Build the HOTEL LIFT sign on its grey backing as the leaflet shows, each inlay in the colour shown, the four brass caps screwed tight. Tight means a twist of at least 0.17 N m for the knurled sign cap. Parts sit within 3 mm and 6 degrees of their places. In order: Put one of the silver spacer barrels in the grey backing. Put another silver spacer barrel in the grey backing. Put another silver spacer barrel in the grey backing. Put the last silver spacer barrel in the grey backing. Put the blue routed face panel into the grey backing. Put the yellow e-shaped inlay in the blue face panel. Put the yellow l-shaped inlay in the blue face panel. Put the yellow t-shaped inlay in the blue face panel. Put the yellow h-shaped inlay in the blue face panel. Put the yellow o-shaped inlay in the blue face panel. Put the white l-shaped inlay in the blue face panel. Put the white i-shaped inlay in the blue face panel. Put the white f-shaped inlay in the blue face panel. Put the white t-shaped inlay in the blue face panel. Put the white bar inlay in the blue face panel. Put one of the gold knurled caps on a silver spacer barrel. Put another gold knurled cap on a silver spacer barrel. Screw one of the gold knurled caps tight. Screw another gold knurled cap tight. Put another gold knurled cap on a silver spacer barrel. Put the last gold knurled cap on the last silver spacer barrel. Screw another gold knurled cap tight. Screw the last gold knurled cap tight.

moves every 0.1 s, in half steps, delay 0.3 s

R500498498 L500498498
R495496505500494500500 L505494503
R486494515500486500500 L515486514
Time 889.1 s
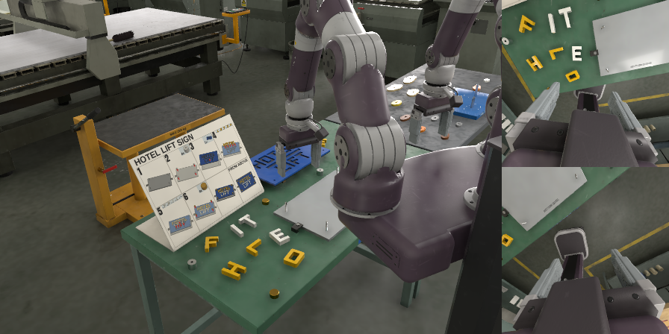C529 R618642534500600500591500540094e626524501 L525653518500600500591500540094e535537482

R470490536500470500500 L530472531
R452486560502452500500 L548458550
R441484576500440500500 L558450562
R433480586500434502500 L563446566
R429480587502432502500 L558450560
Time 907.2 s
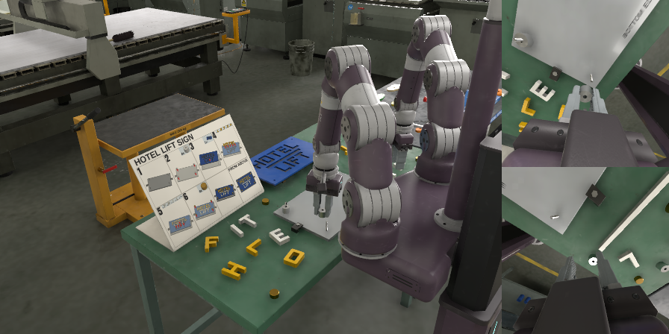C529 R624698596499600500494500600041e625577568 L547696526499600500591500458022e552576497

R502514498
L501498496
hold
hold
hold
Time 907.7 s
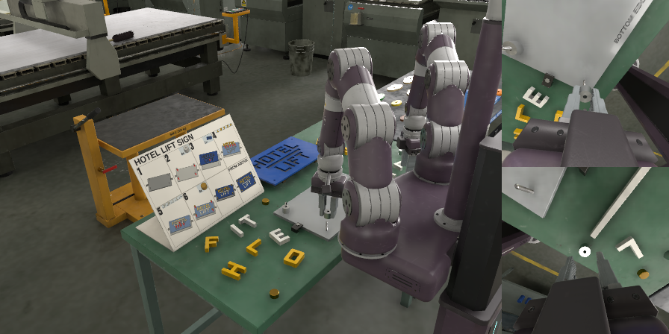C529 R630704598499600500496500600041e628582572 L549698527501600500591500458022e552577498

hold
hold
R498498498 L497500496
hold
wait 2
R499510496 L499508496
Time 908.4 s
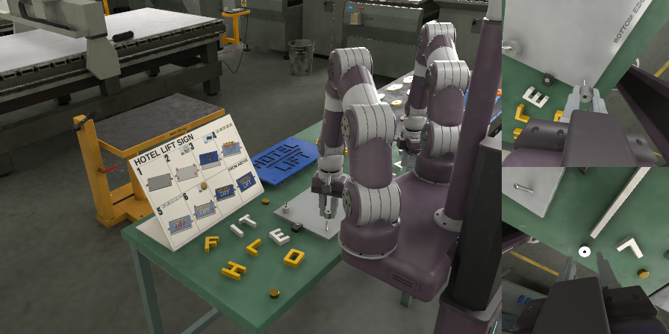C529 R630704598500600500496500600041e628582572 L549698526501600500591500458022e552577498

R497522494 L497518494500500502500
R495532497 L495520497
R495538497e500530531 L498522498
R497532496 L500530498
R500520498 L500538498
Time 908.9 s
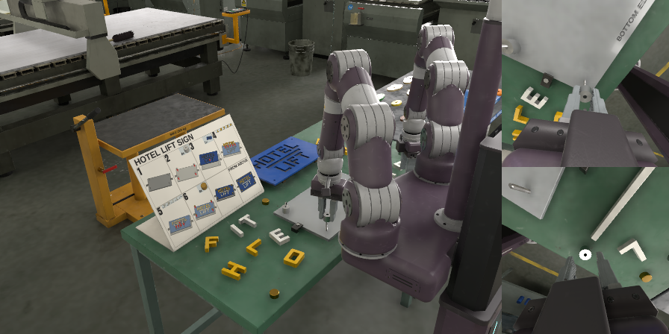C529 R630709598500600500496500600041e628586575 L548702526500600500591500458022e551580501

R500508498 L501534496
L502524498
L499512496
L499502496
hold
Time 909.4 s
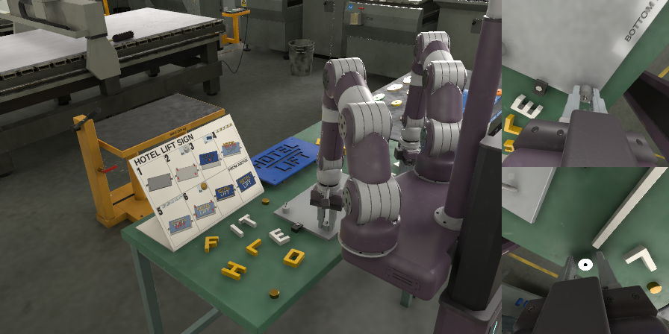C529 R629714598500600500496500600041e628590579 L548711526500600500591500458022e551586507

hold
R499498496502500500460 L500498498500500500514
hold
hold
hold
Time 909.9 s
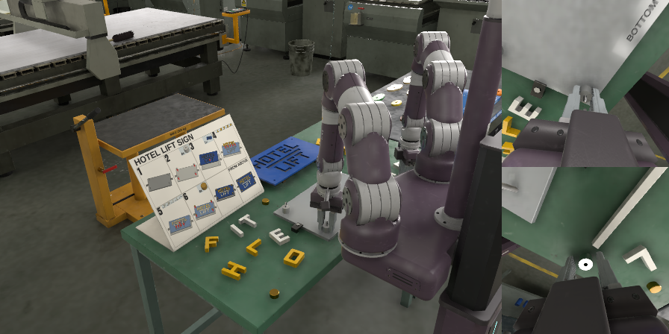C529 R629714597500600500496500600033e628590579 L548711526500600500591500458022e551587507

R502490500 L500490498
R502474498 L500474498
R497448494 L496450491
R492420491498498500500 L488424480
R470422479498486500500 L468426459500496500500
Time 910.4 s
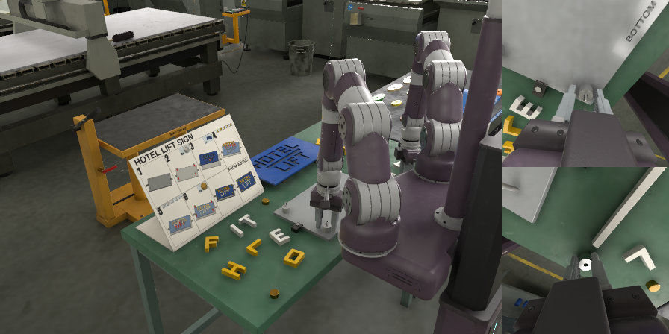C529 R629712598500600501496499600024e628588577 L548708526500600500591500458036e551585505

R435448457500470500500 L444450429500490500500
R410476443500460500500 L429470414500490500500
R402492441498458500500 L424480408498490500500
R411498445498460500500 L424482406498488500500
R426500453498466502500 L426482406498488500500
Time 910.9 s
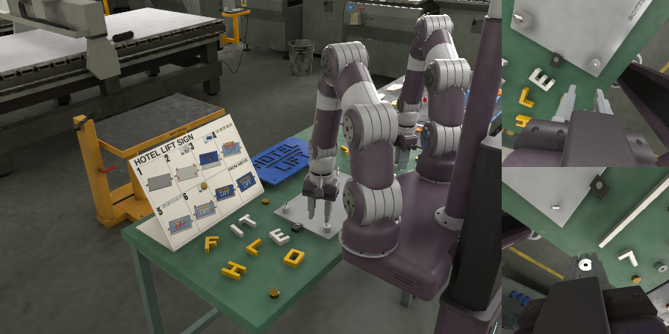C529 R617697590501600501477499597024e619574565 L537693512500600501593501463036e545571488

R451506464498478502500 L428482406496488503500
R476514482498488502500 L426482406496488503500
R490514492 L426482406498490502500
L425482404496490503500
L424482406496488503500
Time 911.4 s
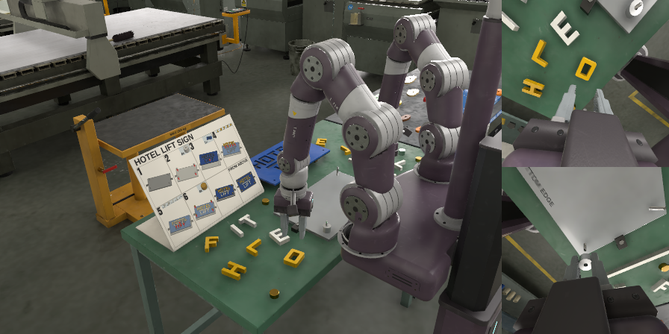C529 R600698580501600500453500588024e607574561 L516688487501600501596500474036e534566471

L423484404496488501500
L426484406496488501500
L426482408496488503500
L431484413496490503500
L441486425496492501500
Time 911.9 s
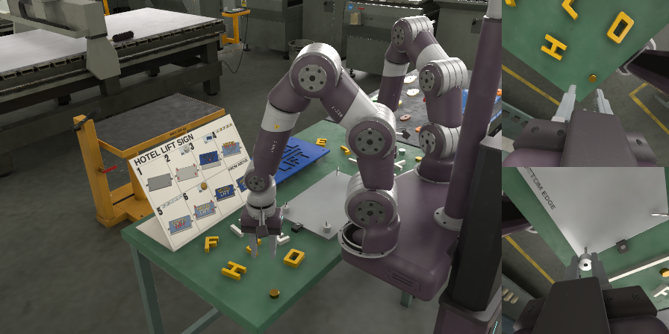C529 R600699579500600500452500588024e607575562 L495684462501600502599499484036e526565456

L457490445496494501500
L473494464496496503500
L484496481
L494496491
hold
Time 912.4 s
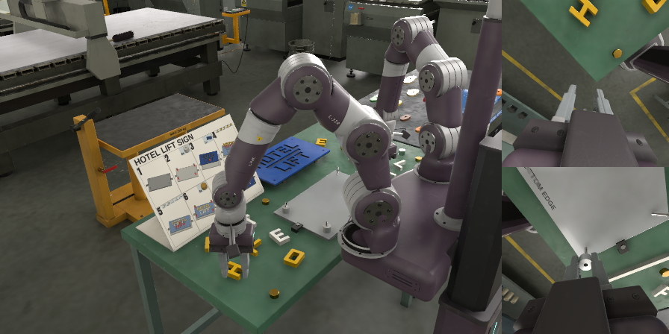C529 R600699579500600500452500588024e607575562 L481681445500600501600500491036e521567447

hold
hold
hold
hold
R504500501
hold
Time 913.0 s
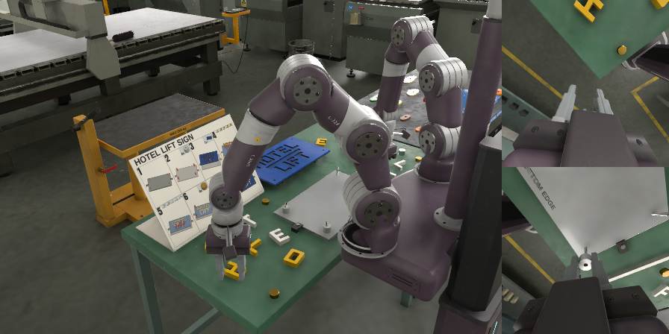C529 R600699579500600500452500588024e607575562 L480680444499600500600501491036e521567447

hold
hold
R500508498
R498520498
R498522500
R500522500
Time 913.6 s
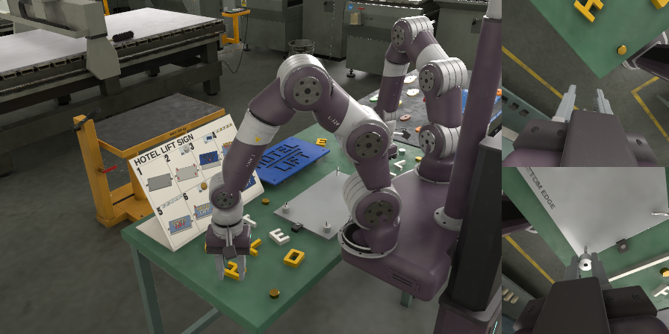C529 R600700580500600500452500588024e606576563 L480680444499600500600501491036e521567447

R502530500
R502538500
R502534500
R502524500
R502512498
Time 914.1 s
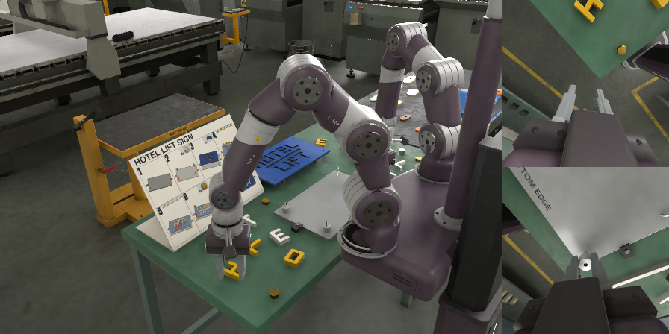C529 R600708580500600500452500588024e604583568 L480680444499600500600501491036e521567447

hold
hold
R502502498500500500517
hold
hold
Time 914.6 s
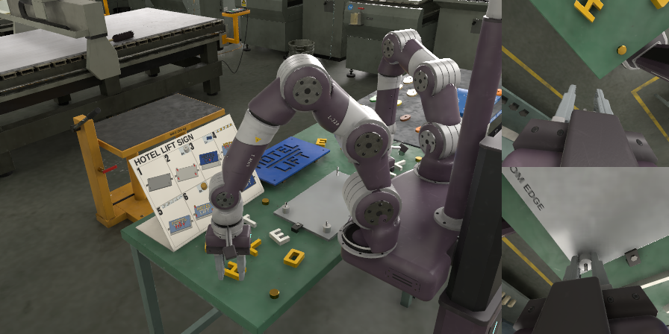C529 R600712580500600500452500588024e603586570 L480680444499600500600501491036e521567447

hold
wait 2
R500500500
L502498500
R502490500e506494487
R502476500e510482476
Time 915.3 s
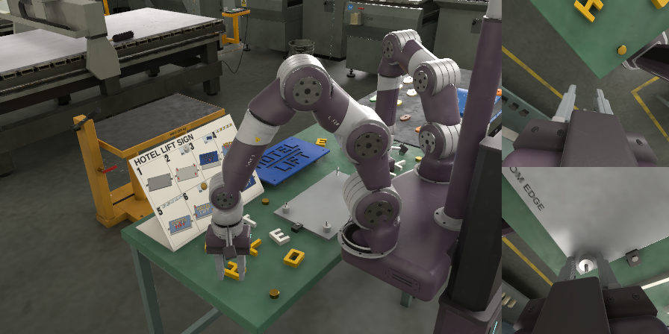C529 R600712580500600500452500588041e603586570 L480680444499600500600501491036e521567447

R506452501e519462460 Le498500498
R516426507
R539430523500496500500
R569458544500494500500
R590484558498494500500 L502498502
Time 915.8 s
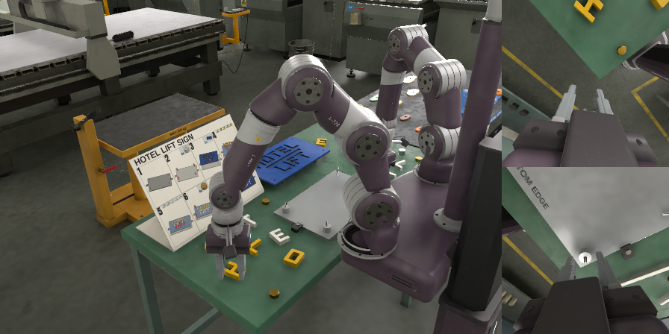C529 R601702581500600501452499588041e608578562 L480680444499600500600500491036e521567447

R595496564500494498500
R581510554502496498500
R558528536500496498500
R534536518
R516530507
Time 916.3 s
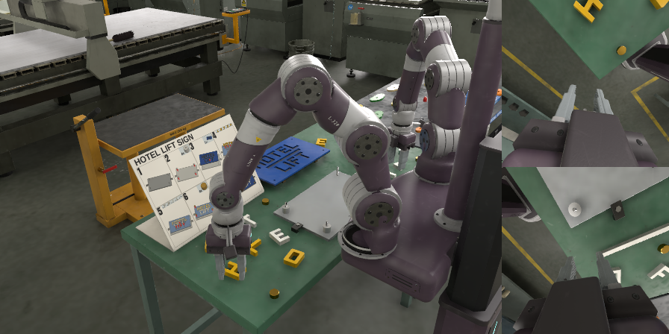C529 R622698595499600500448499585041e623577566 L480680444499600500600501491036e521567447

R504520501
hold
R502500498
hold
hold
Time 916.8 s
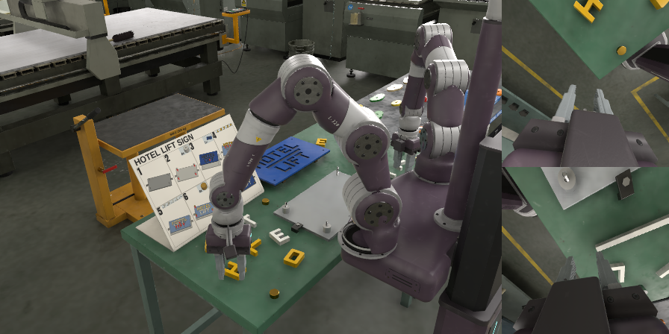C529 R626704597500600500447500585041e625582571 L480680444499600500600501491036e521567447

B501497500
B506488500
B512476500
R503504507500500500500 B517464500
B521456500
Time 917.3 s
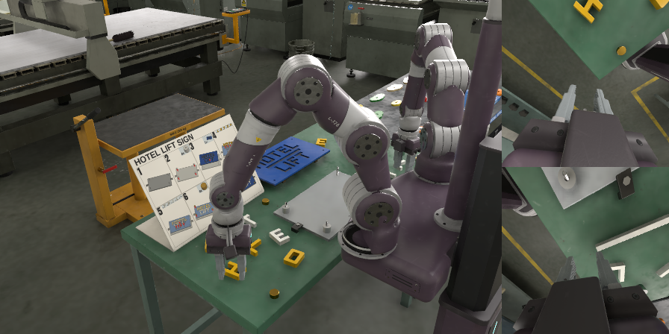C529 R627704598500600500447500585041e626582573 L481681446500600500600500491036e522567450

B525449500
B526446500
B526446500
B524450500
B521457500
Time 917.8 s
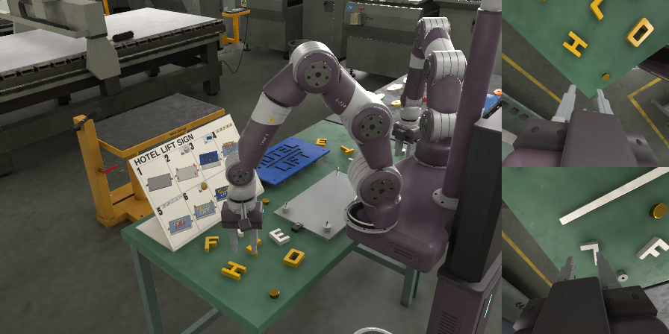C529 R635704626500600500447500585041e634582599 L489680473499600500600501491036e530567476

B516466500
B510478500
B505490500
hold
hold
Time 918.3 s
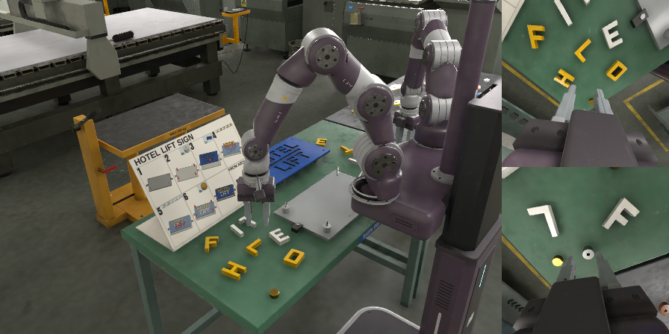C529 R642705649500600500447500585041e641582622 L496680496499600499600501491036e537567498

hold
hold
hold
hold
R500498498
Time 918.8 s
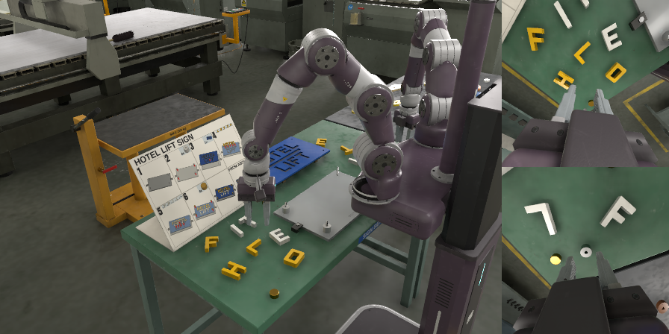C529 R642704648500600500447500585041e641582622 L496680496499600500600501491036e537567499

hold
hold
R500510498
R498524498
R498534498
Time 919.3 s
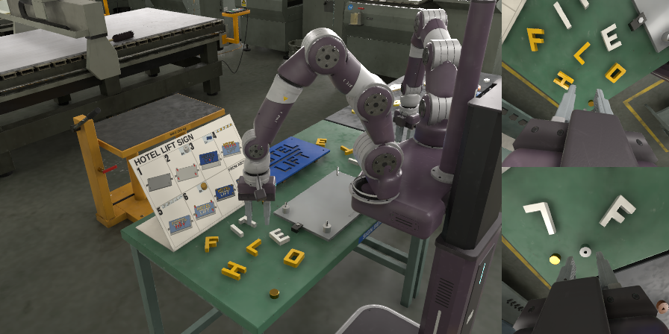C529 R642704649500600500447500585041e641582622 L496680496499600500600501491036e537567499

R497540496
R500532498
R500520498
R502508498
hold
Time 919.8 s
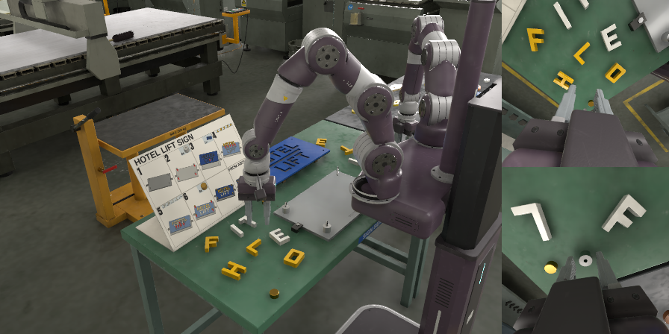C529 R641713648500600500447500585041e641589628 L496680496499600500600501491036e537567499

hold
hold
R500500498500500500460
hold
hold
hold
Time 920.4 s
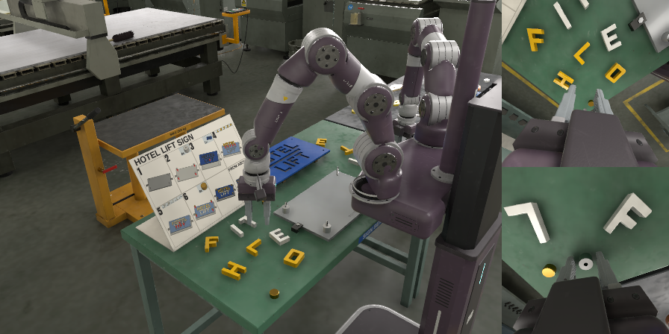C529 R641715648500600500447500585032e641590628 L496680496499600500600501491036e537567499

R502488500
R502472500
R495446497
R486416488
R458418473
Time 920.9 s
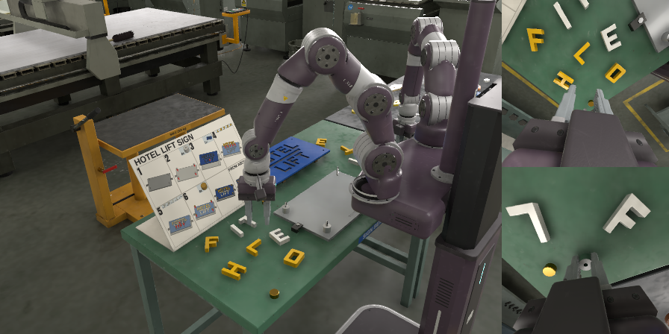C529 R642712648500600501447500585022e641588627 L496680496499600500600501491036e537567499

R422454451498502500500
R397482440
R393496437498502502500
R390500435
R392500433496504503500
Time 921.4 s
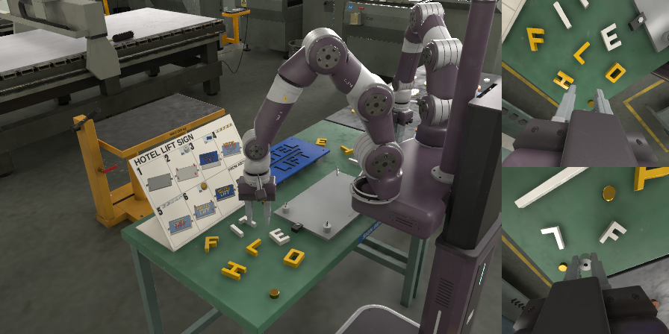C529 R626697639501600501448500585022e631575613 L496680496499600500600501491036e537567499

R390498433
R390498433499502504500
R392498433499502504500
R392500433
R401500439496502503500
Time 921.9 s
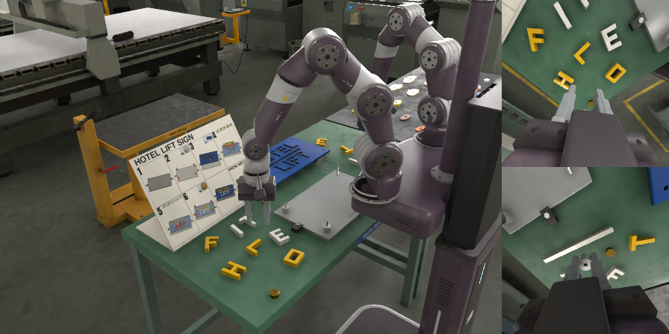C529 R597697622501600501450500587022e612574603 L496680496499600500600501491036e537567499

R415500447
R440504460499502504500
R470514479
R490516492
R500508498498500500500
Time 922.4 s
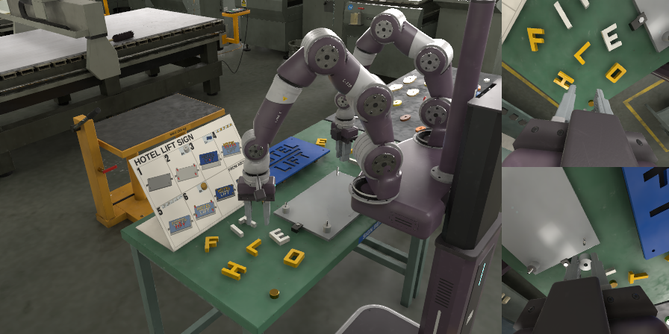C529 R572697607501600501452500588022e598577593 L496681496499600500600501491036e537567499

hold
hold
hold
R500508502
R501518504
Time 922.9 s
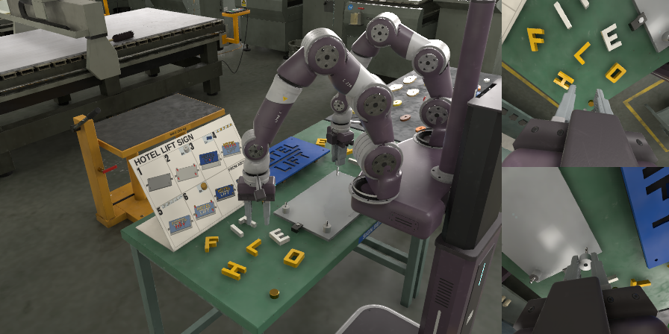C529 R571700607500600500452500588022e596579593 L496680496499600500600500491036e537567499

R501520504500500502500
R502522502
R504530499
R504538499
R502534500
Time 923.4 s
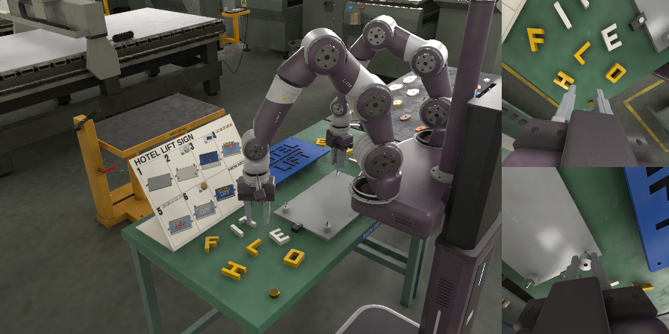C529 R571704607500600500452500588022e593582595 L496680496499600500600500491036e537567499

R502524500
R502512500
hold
hold
R502500500500500500514
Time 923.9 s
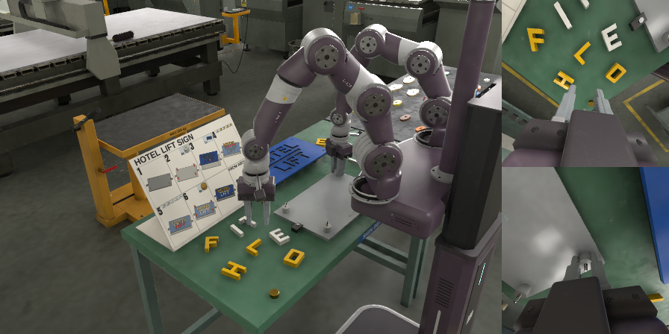C529 R571712607500600500452500588022e589588597 L496680496499600500600500491036e537567499

R502500500500500500508
hold
hold
R502488500 L504496499500488500500
R502474500 L504492499500464500500
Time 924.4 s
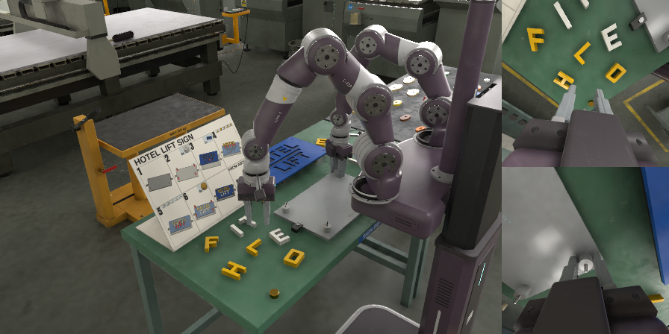C529 R571712607500600500452500588030e589588597 L496680496500600500600500491036e537567499

R497450505500498500500 L506488499500438500500
R484424511500496500500 L506486499500416500500
R458428528500492500500 L506484501498404500500
R428462548500484498500 L506484501498400500500
R406488562500480498500 L506484501500400500500
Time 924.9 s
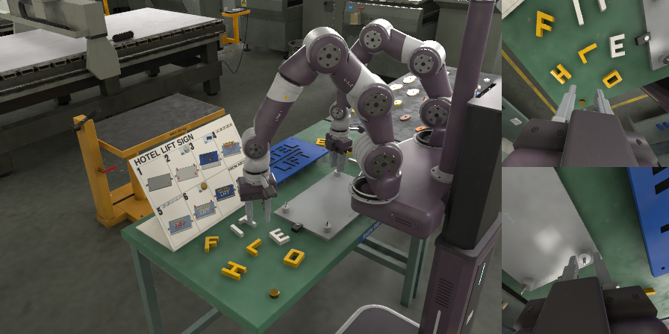C529 R569702608499600500451499587030e594581595 L496679495500600500594500535036e539566499

R398498566500478500500 L504486501500400500500
R398498566500478502500 L506486499500398500500
R402498563500480502500 L508484499500400500500
R413502557500482502500 L508482499500400500500
R428508548502484502500 L508484501500400500500
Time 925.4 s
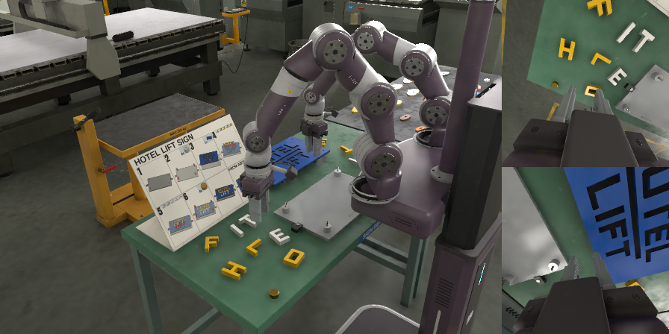C529 R544697624501600500436501577030e585589601 L497675496500600499525501597036e542564499

R451516533503490504500 L508484501500400500500
R480522514 L506484499500402500500
R497518505500498502500 L506484499500400500500
L506484499500400500500
L506484501500400500500
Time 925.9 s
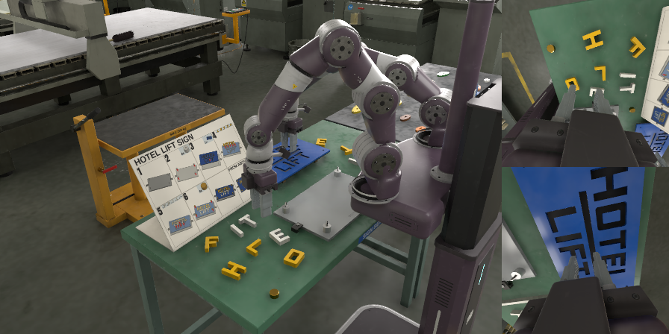C529 R527700635500600500427500569030e577603606 L499671495501600500435501576036e546562499

L506484501498400500500
L506484501498400500500
L506484499500400500500
L508484499500400500500
L506484499500402500500
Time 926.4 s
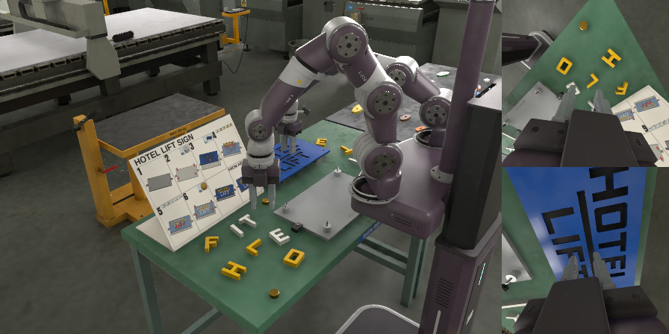C529 R527701635500600500427500568030e576604606 L500667495501600500400501490036e549561499

L506486501500418500500
L506490501498440500500
L504494499498464500500
L502496500500486500500
hold
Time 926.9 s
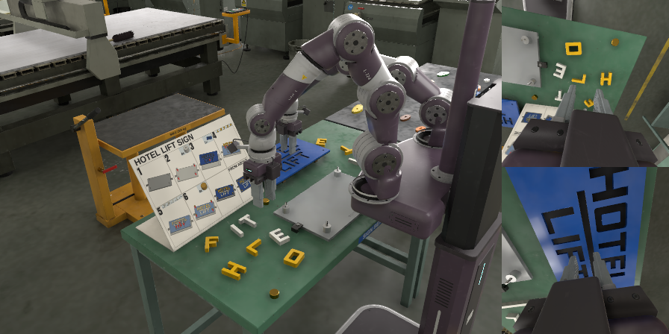C529 R527701635500600500427500568030e576604606 L501663495501600501439501421036e552560499

hold
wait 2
L504498501
hold
L504498499
hold
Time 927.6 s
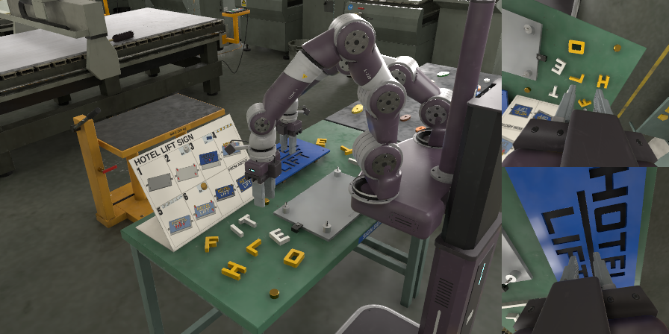C529 R527701635500600500427500568030e576604606 L501663495501600501444501417036e552560499

hold
R504498499500500500483
hold
R502498502
hold
R502500500
R502514500
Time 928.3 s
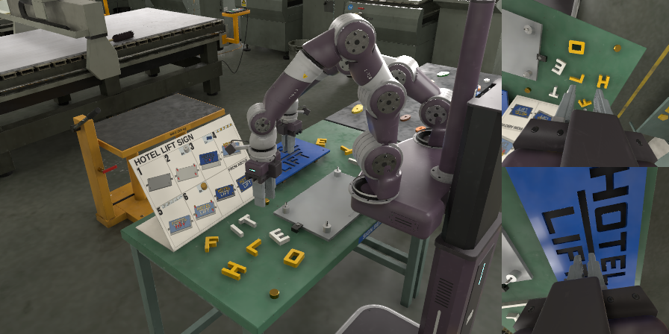C529 R527701635500600500427500568013e576604607 L501663495501600501444501417036e553560499

R502526500
R502530502
R502526502
R502518500
R502514500
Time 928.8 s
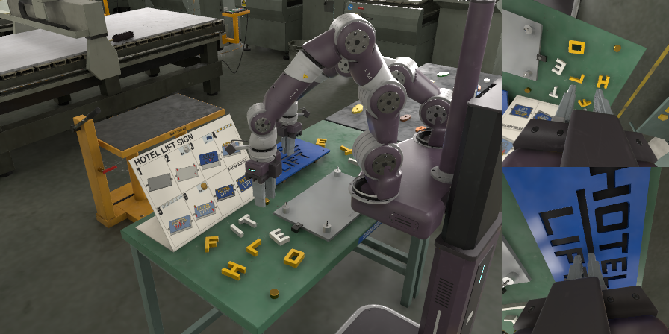C529 R527705635500600500427501568013e575607607 L501663495501600501444501417036e553560499

R502508500
hold
hold
hold
R502498500500500500487
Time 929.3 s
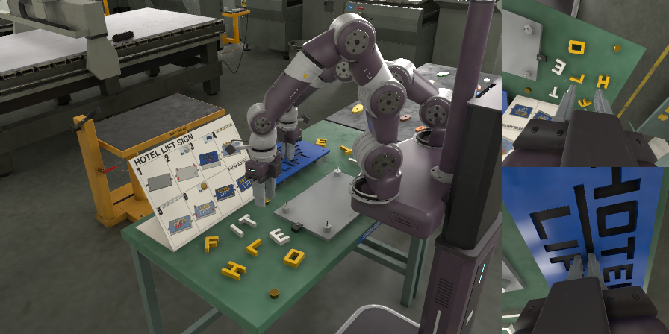C529 R527710635500600500427500568013e575610608 L501663495501600501444501417036e553560499

hold
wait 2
R502488500
R502472500
R509448492
R521428480
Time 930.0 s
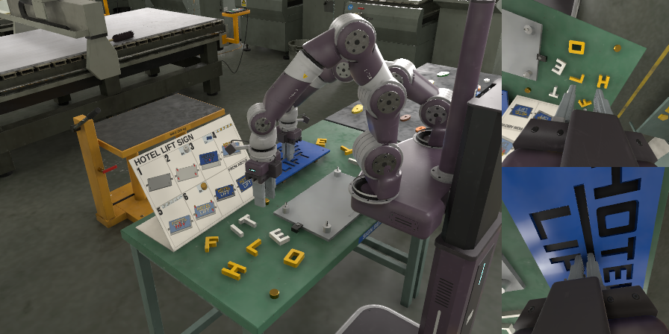C529 R527710635500600500427500568011e575610608 L501663495501600501444501417036e553560499

R540432462
R557460445
R565486435
R567494433
R569494432
